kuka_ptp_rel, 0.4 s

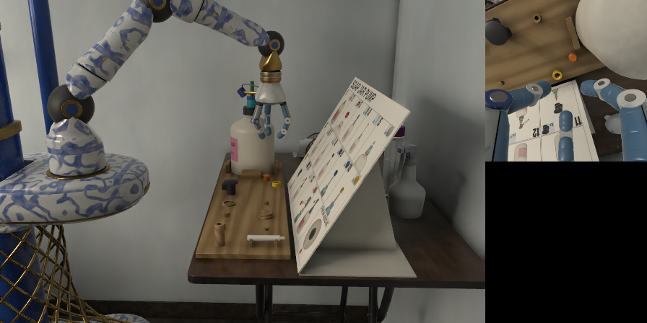R joints -23 37 -6 80 4 64 -22, 565 180 166, 0 0 -100, 78 63 0, 41, tips 0 -29 147, 25 14 146, -25 14 146. Torso joints 469. Base. Camera 545 -1135 476, -5 96 -29, 100 4 -1

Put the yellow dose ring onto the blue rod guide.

PTP_REL {A1 1.17, A2 7.58, A3 -2.44, A4 3.60, A5 3.49, A6 -10.75, A7 2.20}
GRIP(41.1)
